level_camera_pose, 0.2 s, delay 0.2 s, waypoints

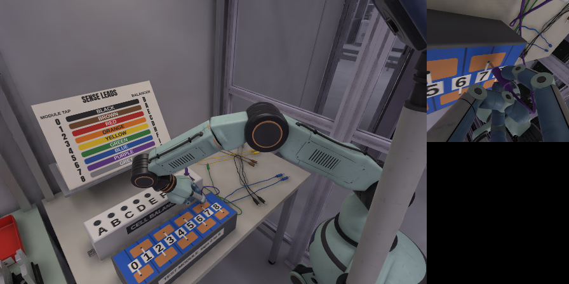R -32 613 571, 59 76 28, 65 -65 38, 21, tips 0 28 100, 14 6 146, -11 7 143. Base. Camera 742, 2 54 84, 100 -3 0
R492653393559576528565435538021t500500500i500500500m500500500 B500500500

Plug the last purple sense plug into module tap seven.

R492656392559576528566435538006i495500498m504500498 B500501500
